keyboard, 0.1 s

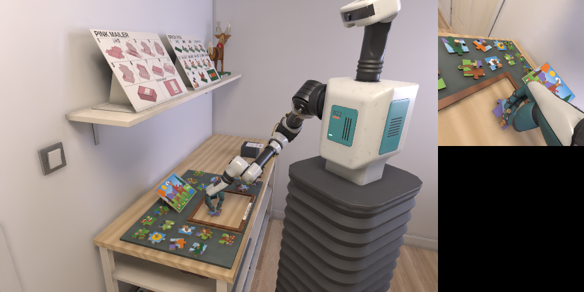R -8 695 1043, 3 100 2, -99 3 -11, 4, tips 15 36 124, 24 56 125, 6 55 125, -10 41 60, -21 41 54. Base. Camera 742, 0 36 93, 100 -1 0

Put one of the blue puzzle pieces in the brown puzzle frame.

> x4
